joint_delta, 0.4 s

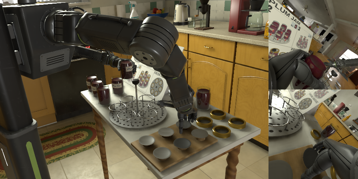R joints 79 91 -128 104 46 -6 32, 366 -446 23, 0 0 -100, 97 25 0, 76, tips 13 -5 105, 18 84 105, 3 84 106, -10 84 102, -23 81 89. L joints 60 29 -89 79 -14 40 154, 461 -65 176, -64 -75 -16, -76 65 0, 58, tips 12 1 105, 17 -69 105, 3 -70 105, -11 -72 103, -24 -73 91. Torso joints 730. Base. Camera -354 -848 532, 68 62 -39, 65 -75 -7

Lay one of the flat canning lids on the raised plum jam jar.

R501500499501495499505483t500510500i500490500m500490500r500490500l499490502 L501501499502499499501485t500462498i500526494m501514496r501508500l501509501 B500500500
